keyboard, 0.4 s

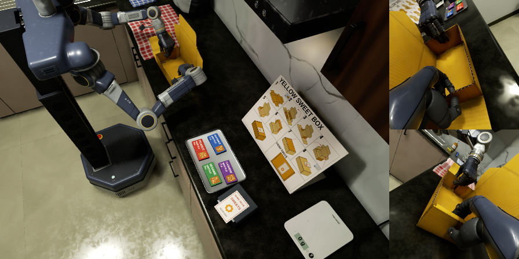R -60 1008 971, -9 97 24, -36 -26 90, 4, tips 14 38 122, 24 56 124, 5 58 123, -10 44 56, -22 42 50. L -171 1025 1170, -6 100 -7, -64 2 77, 0, tips 18 -36 106, 19 -50 107, 6 -45 63, -10 -43 55, -22 -41 51. Base. Camera 1067, 0 84 54, 100 0 0

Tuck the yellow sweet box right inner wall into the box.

R> f2 k6 l2 x3 thumb -1 -5 3 index 0 4 2 middle 0 4 1
